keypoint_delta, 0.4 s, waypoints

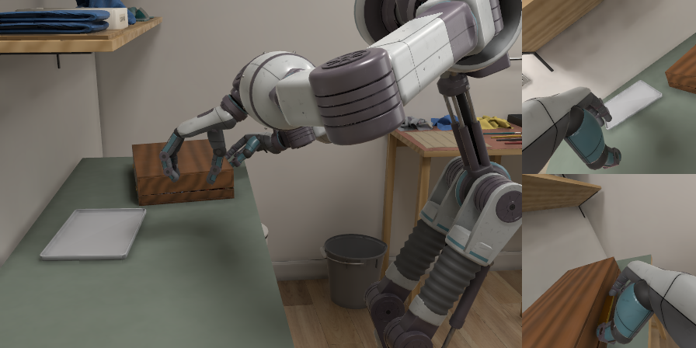R -103 493 1786, -80 56 -20, -24 0 97, 41, tips 21 16 153, 21 99 154, 9 55 79. L -153 378 1262, -14 99 -1, 99 14 2, 59, tips 21 -18 153, 30 -98 155, 6 -98 154. Base. Camera 553, 0 29 96, 100 0 0

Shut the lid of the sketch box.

R500506499496500515503500485t504527496i503473495m500501499 L500500500t500500500m500500500 B500500500
